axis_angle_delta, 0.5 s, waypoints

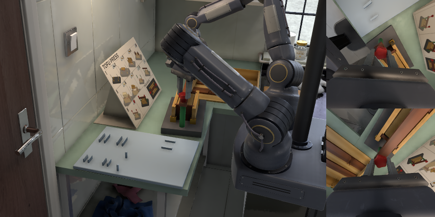R 466 -324 977, 0 1 -100, 58 82 1, 34. L 414 -85 977, 0 1 -100, 88 -48 0, 34. Base. Camera 2 1231 1598, 32 -84 -45, -93 -37 3

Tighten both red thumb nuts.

right position: 0.1 0.0 0.0; rotation: 0.00 0.01 -1.00 33.7; gripper: 2.9
left position: 0.0 0.0 0.0; rotation: -0.63 -0.43 -0.65 0.1; gripper: 2.9
base: 0.0 0.0 0.0
